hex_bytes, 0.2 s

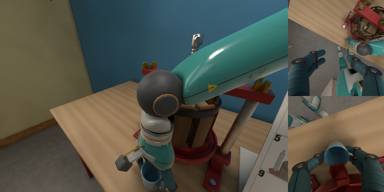R 23 307 143, -1 100 0, -59 -1 81, 44, tips 0 -31 145, 12 31 147, -12 29 146. L -120 -76 200, 1 100 0, 97 -1 -24, 54, tips 0 36 145, 12 -35 147, -12 -35 146. Base. Head 0 28. Camera 345, 0 47 88, 100 0 0

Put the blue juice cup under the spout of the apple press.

8008008008008008009FC8007A780E80085780880084B808800800800800800800923800800800800800800800800800800800800800800
